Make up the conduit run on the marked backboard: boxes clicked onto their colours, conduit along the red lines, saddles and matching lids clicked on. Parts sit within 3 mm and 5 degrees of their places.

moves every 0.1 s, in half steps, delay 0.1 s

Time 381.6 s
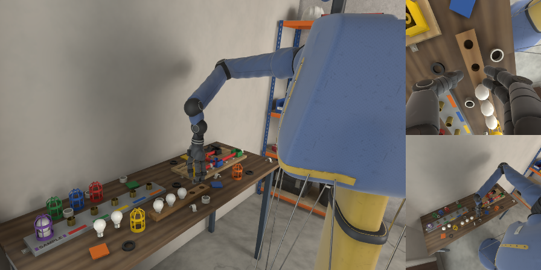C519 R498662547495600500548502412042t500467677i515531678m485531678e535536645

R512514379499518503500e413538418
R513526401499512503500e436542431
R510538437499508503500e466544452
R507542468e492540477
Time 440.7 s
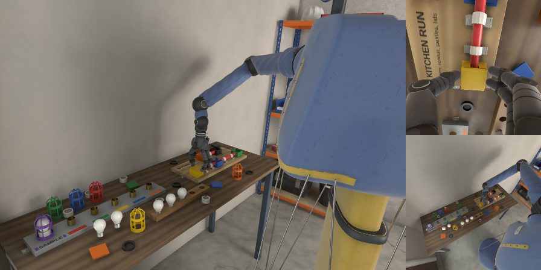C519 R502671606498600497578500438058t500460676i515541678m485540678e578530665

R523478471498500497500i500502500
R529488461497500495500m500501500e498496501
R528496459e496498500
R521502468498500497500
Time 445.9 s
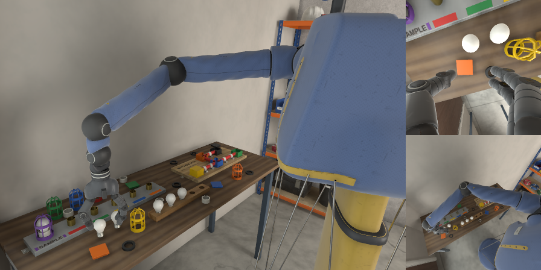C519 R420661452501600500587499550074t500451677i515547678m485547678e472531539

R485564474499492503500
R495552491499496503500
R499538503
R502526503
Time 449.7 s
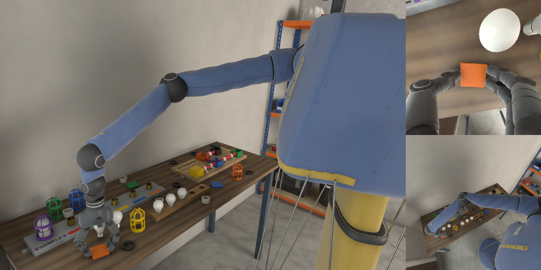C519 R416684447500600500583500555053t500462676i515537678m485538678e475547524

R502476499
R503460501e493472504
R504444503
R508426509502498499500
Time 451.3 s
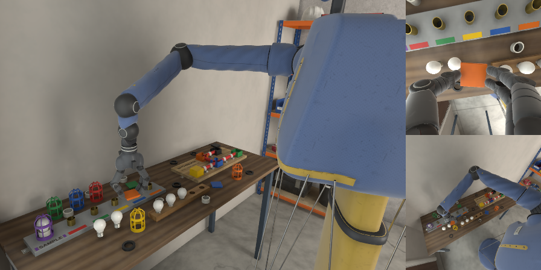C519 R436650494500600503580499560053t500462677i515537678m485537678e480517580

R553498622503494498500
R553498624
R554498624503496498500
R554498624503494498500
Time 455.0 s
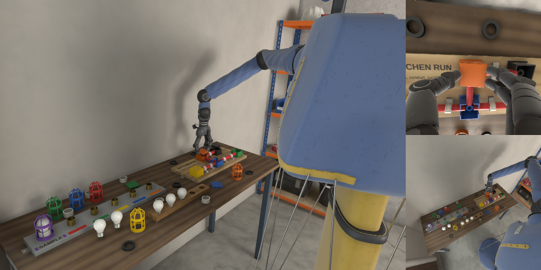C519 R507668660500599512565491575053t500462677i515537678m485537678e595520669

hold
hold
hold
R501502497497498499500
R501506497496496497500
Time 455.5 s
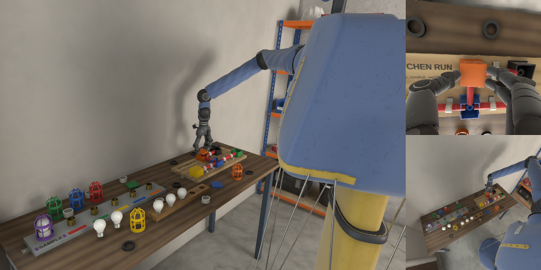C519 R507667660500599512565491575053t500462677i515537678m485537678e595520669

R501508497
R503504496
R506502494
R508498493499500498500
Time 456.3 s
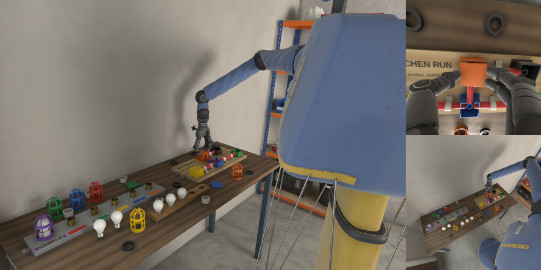C519 R508670659505600506564492577053t500462677i515537678m485537678e591521669

R500500496495500503500
R503500498492500509500
R504502500492500509500
R503504501492500507500
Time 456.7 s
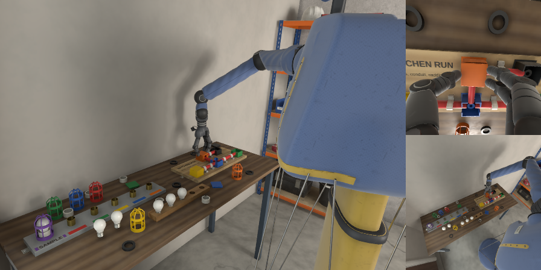C519 R507671659504600502564496577053t500463677i515538678m485538678e592521669

hold
hold
hold
R501500497t500506498i500494499m500495499
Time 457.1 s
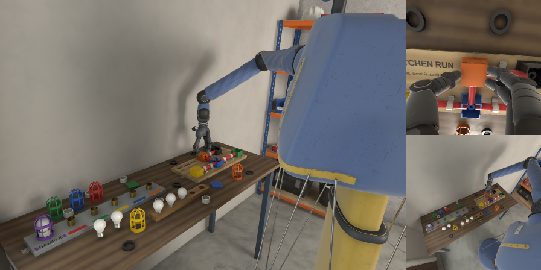C519 R507672659502600498564500577053t500463677i515538678m485538678e594522669

Rt500502500i500498500m500498500
R501498497t500499500i500501500m500501500
R501494497t500498500i500502500m500502500
R501486497t500497500i500503500m500503500
R504476500t500496500i500504500m500504500
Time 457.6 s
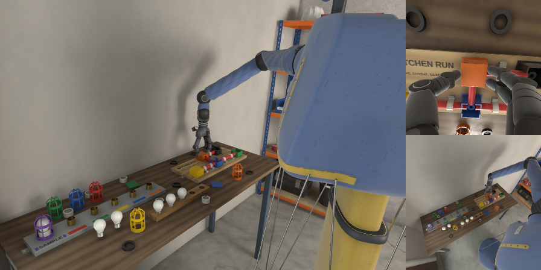C519 R507671659502600498564500577057t500461676i515540678m485540678e595522669

R513474511502500499500t500495500i500504500m500504500
R523480521503500498500t500496500i500502500m500502500
R530488529504500495500
R531494531504500495500
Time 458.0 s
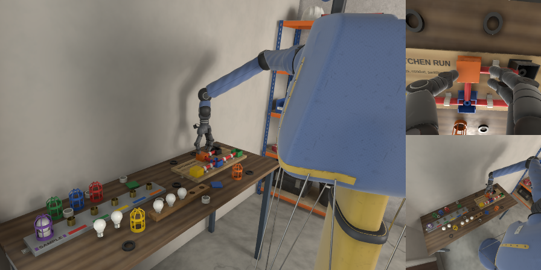C519 R510667662502600500564499577065t500456676i515543678m485543678e598520669

R523500524
R515504514
R507508505
R504512500
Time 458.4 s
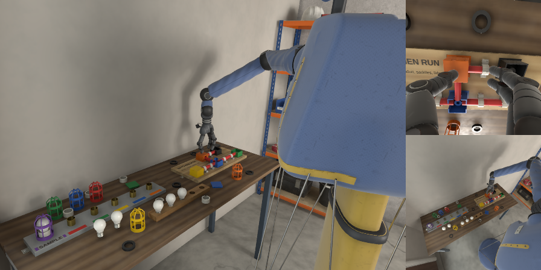C519 R514668667504600501564497577065t500456676i515543678m485543678e601521670

R503516496
R503522498
R503528498t500498501
R504534500
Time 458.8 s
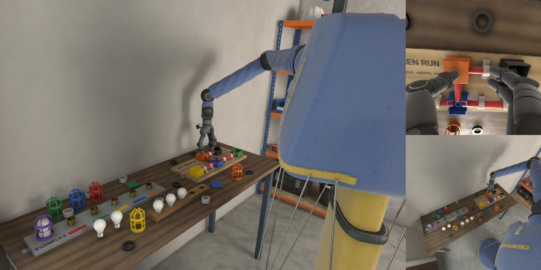C519 R514670667502600500564499577063t500458675i515543678m485543678e601521670

Rt500495503
hold
R508520502t500493504
R508510502t500492504
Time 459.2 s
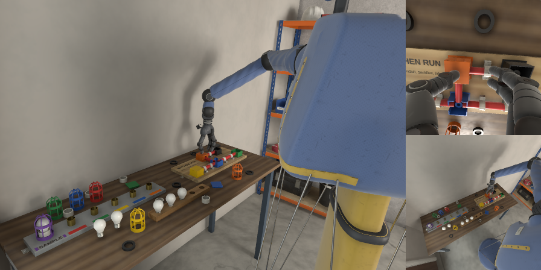C519 R514670667500600498563502577062t500459675i515543678m485543678e603522670

R504502500t500492504e471496498
R503498498
Rt500494502
R502502495t500494501
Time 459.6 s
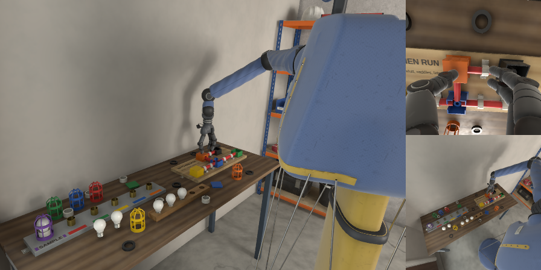C519 R515669668502600499564500577066t500455678i515543678m485543678e603521670

hold
hold
R501486493503502498500t500490500i500504500m500504500
R502468487503508498500t500489500
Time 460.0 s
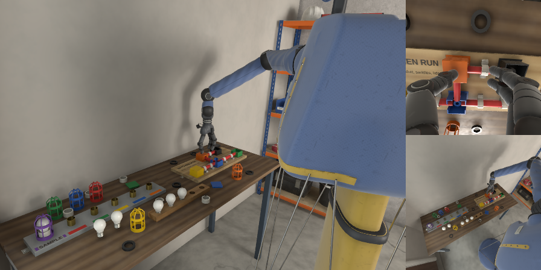C519 R515669667503600500564498577067t500454678i515543678m485543678e602520670

R505458465503518498500t500497499i500504500
R511460439502532499500t500503499m500502500
R516468413500548500500t500505499
R517478396500562500500
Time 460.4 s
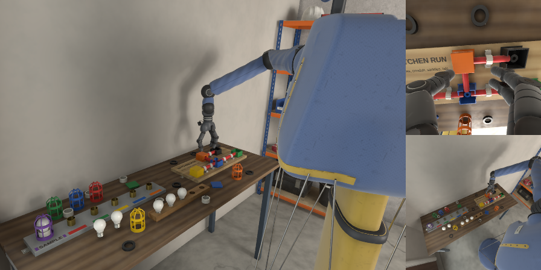C519 R516661659503600501576497565076t500448677i515547678m485547678e605519670

R520486392500572500500e496500500
R520494397498574501500
R517496403498574501500
R516498406498576501500
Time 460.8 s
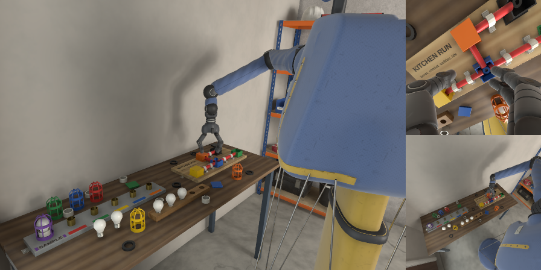C519 R519659637503600499598498519074t500450677i515547678m485547678e606519670

R515498409499576503500
R516498411501576502500e484506500
R518498410500574500500e474504499
R516498411500574500500e469508497
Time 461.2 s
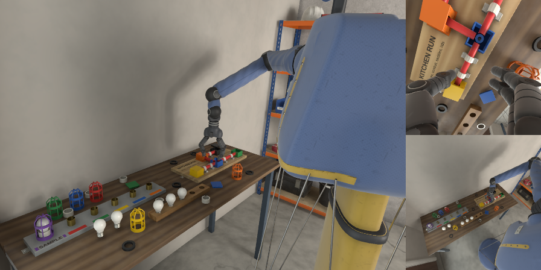C519 R522659619501600499594499465074t500450677i515547678m485547678e603521670

R517502408500576500500e463514496
R519506402500576500500e457514497
R518512401501574502500e444522490
R518520401501572502500e436526488
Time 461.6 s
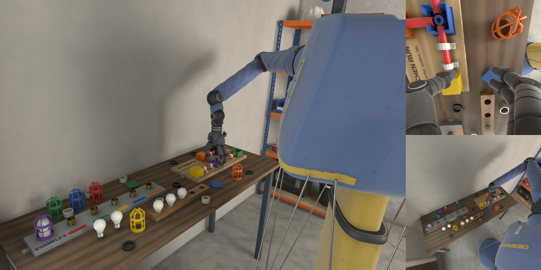C519 R526660599500600499562499422074t500450677i515547678m485547678e594523669

R517534408500562500500
R513546421500552500500
R509552447500538500500
R506548474500524500500
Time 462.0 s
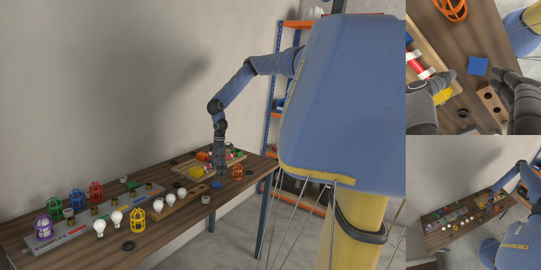C519 R528669582500600501524501403074t500451677i515547678m485547678e577531665

R504536491498512501500
R503524498
R503510498
R501502497500500500500
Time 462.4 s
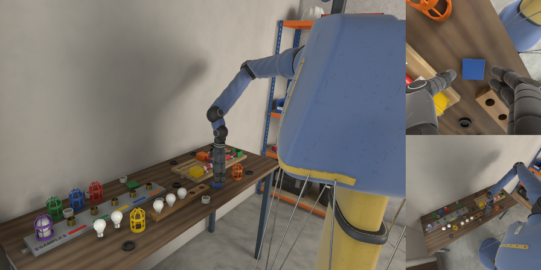C519 R529676580500600500516500401074t500451677i515547678m485547678e574536663

hold
hold
R502508499
R504520500e501506497
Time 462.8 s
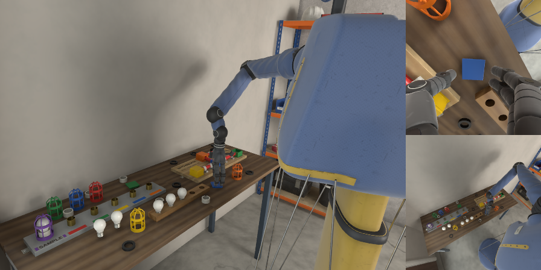C519 R529677580500600500516500401074t500451677i515547678m485547678e573536663

R504528500
R503526496
R503520496
R502512499
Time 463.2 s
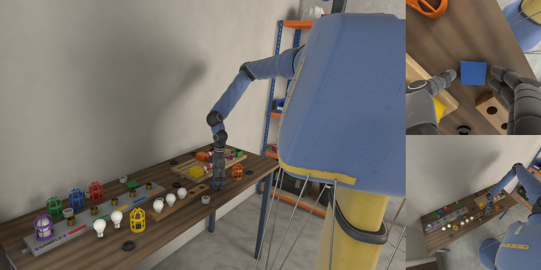C519 R529683580500600500516500401074t500451677i515547678m485547678e572539662

R502506499
hold
hold
R501500497t500508499i500492500m500492500
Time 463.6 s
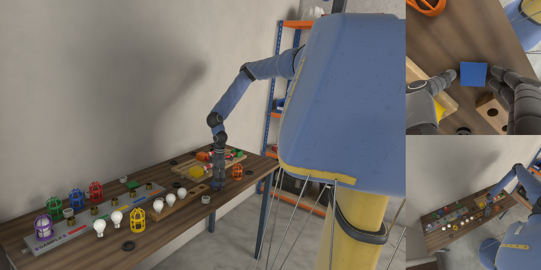C519 R529683580500600499516499401074t500451677i515547678m485547678e573539662

R501498497t500512499i500488500m500488500
Rt500512500m500488500
R502498499t500501500i500499500m500499500
Rt500503500i500498500m500498500
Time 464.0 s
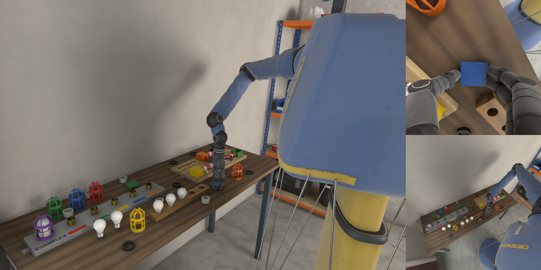C519 R529683580500600500516500401057t500460677i515539678m485539678e572539662

Rt500506498i500496499m500495499
Rt500509498i500494499m500494499
Rt500507499m500494499
Rt500507499i500493499m500493499
hold
Rt500508499m500492499
hold
R501496497
R501488497
R502476499500502500500
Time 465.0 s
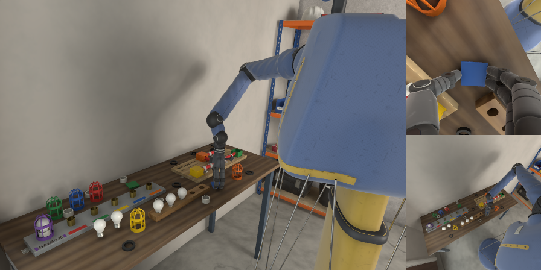C519 R529683580500600500516500401053t500462676i515538678m485538678e572539662

R503460501500512500500
R503446505500526500500
R502434515498546501500e545462518
R502430531497560504500e566458520
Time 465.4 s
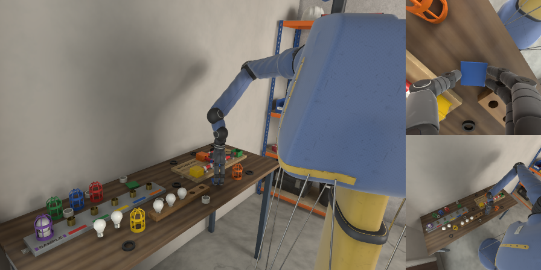C519 R529676581500600500507500400053t500462677i515537678m485537678e575536664

R502438545497570504500e578460520
R503452554499574503500
R505466557499574503500
R503474558500574504500
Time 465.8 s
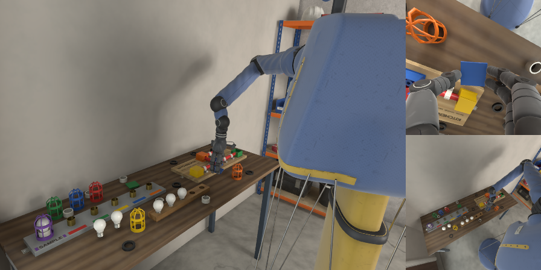C519 R529664590497600499460498408053t500462677i515537678m485537678e590528668

R503482558500574504500
R503488558500576504500
R503490558502574503500
R504494560502574503500e546486504
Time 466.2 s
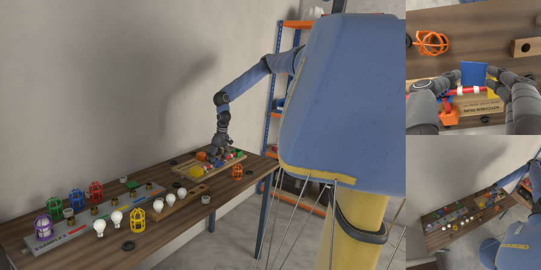C519 R530660603494600501419496442053t500462677i515537678m485537678e604526670

R503496558503574505500
R502496561505574504500
R503498563504574503500
R502500565504574503500
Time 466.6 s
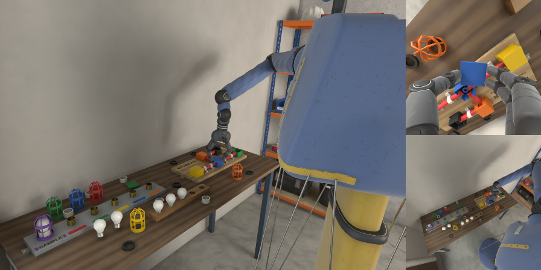C519 R530660616493600506401494492053t500462677i515537678m485537678e612524670

R503502571504574503500
R503502574505572502500
R504504569505560502500
R502510556505546502500
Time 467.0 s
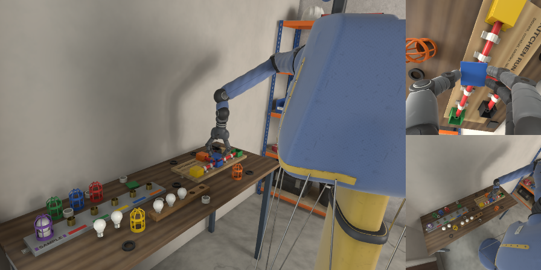C519 R531661631497599511410493544053t500462677i515537678m485537678e616523670

R502516536503528501500
R503522517503514501500e491500500
R503522505503506501500
R500518500
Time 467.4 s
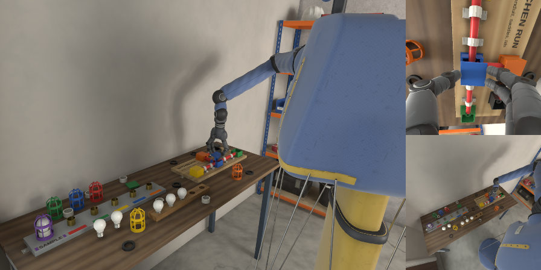C519 R531665640499599513423491563053t500462677i515537678m485537678e616524670

R501510497500500500500
hold
hold
R503496496
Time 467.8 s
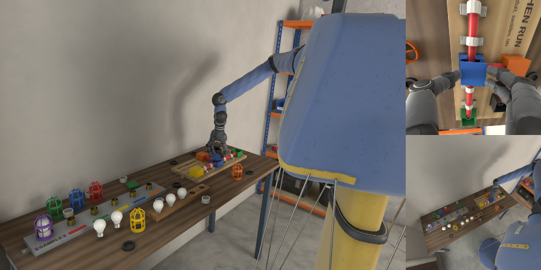C519 R531668641499599513424491564053t500462677i515537678m485537678e614524670

hold
R502502495499500498500
R502506495498498497500
R500506496498498497500
R501504497
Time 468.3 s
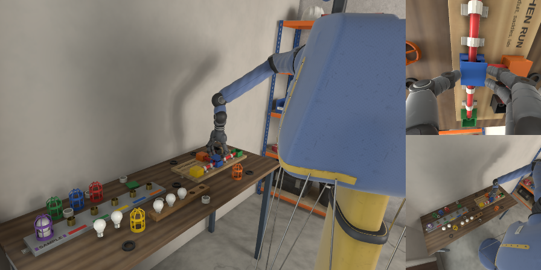C519 R531669640501599512423492564053t500462677i515537678m485537678e613525670

R499502494498500501500
R498500492497500502500
R501500493492500507500
R503500498488500511500
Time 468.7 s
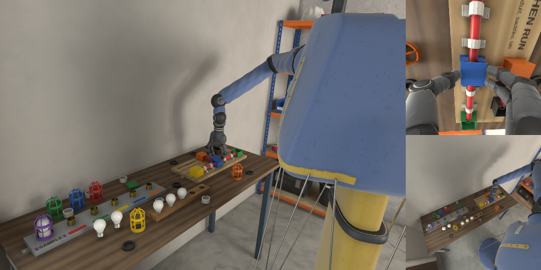C519 R531670639501599511423494564053t500462677i515537678m485537678e612525670

R508498498
R507498496495500503500
R503500494494500497500
R501502497492500491500
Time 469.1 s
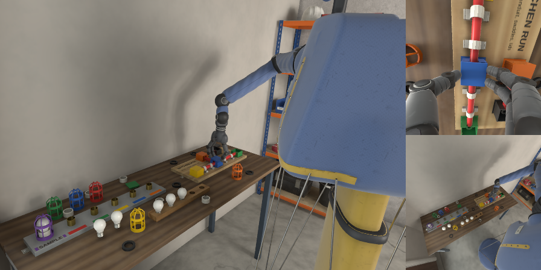C519 R531670639496600505423494564053t500462677i515537678m485537678e618524670

R499504498492500491500
R499506498493500492500
hold
hold
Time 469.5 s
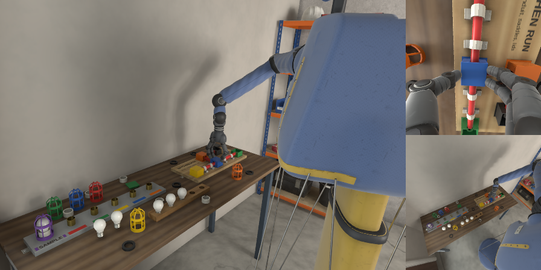C519 R531672640501600500423501564053t500463677i515538678m485538678e615525670

R503500496t500505498i500495499m500494499
R503502496t500502500i500498500m500498500
R503500496t500499500i500501500m500501500
R503496496t500498500i500502500m500502500
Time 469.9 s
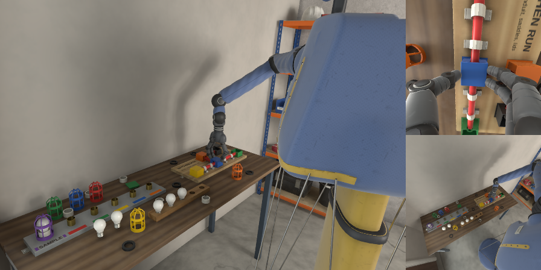C519 R531672640502600499423502564054t500462676i515539678m485539678e615525670

R501486497t500497500i500503500m500503500
R499476498504500503500t500496500i500504500m500504500
R490470506507500508500t500494500i500504500m500504500
R480472514511498512500i500502500m500502500
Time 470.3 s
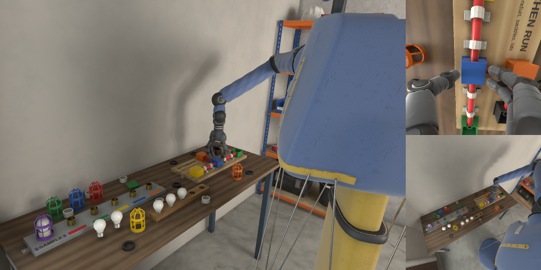C519 R531669640501600501423500564061t500459676i515542678m485542678e616524670

R473482522512498514500t500497500
R467492523512500514500
R474500519508500509500
R481504511504500507500
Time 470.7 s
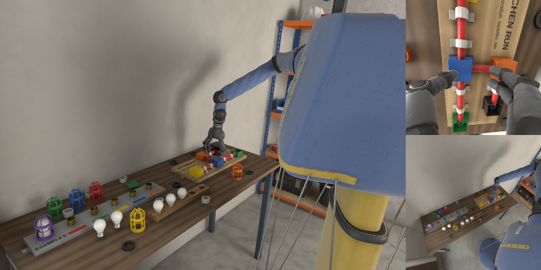C519 R524666645492599509424488563066t500455676i515543678m485543678e619523670

R493508504
R500512500
R503518498
R502524499
